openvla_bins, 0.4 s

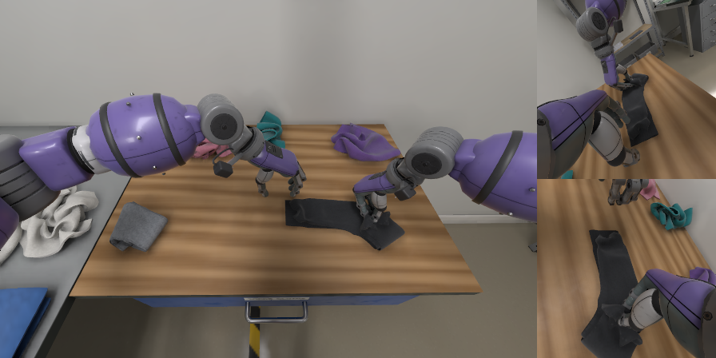R 253 92 533, 24 83 51, -57 -30 76, 0, tips 14 36 125, 20 52 126, 3 51 125, -12 47 122. L 25 29 499, 0 64 77, -99 8 -7, 48, tips 15 -15 124, 21 -79 126, 4 -79 125, -13 -79 122. Base. Head 0 50. Camera 1303, 0 -64 -77

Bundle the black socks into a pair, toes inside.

127 130 132 126 129 127 0 128 128 128 128 128 128 128 128 128 128 128 128 128 128 128 128 128 128 129 128 128 128 128 128 128 128 128 128 128 128 128 128 128 128 128 128
